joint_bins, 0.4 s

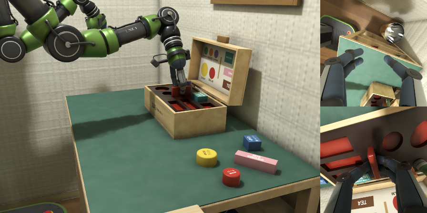R joints -10 29 75 -39 -104 -77, 662 -184 105, 20 3 -98, 14 99 5, 6, tips 0 -10 144, 12 12 146, -12 14 146. L joints 8 -2 133 -6 -91 -173, 458 283 192, 0 -1 -100, 96 29 0, 45, tips 0 32 145, 12 -31 146, -12 -31 146. Torso joints 634. Base. Camera 263 -1071 397, 32 88 -34, 94 -34 0

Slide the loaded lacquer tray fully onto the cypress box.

136 128 128 129 130 125 0 128 128 128 128 128 128 128 128 128 128 128 128 128 128 128 92 128 128 128 128 128 128 128 128 128 128 128 128 128
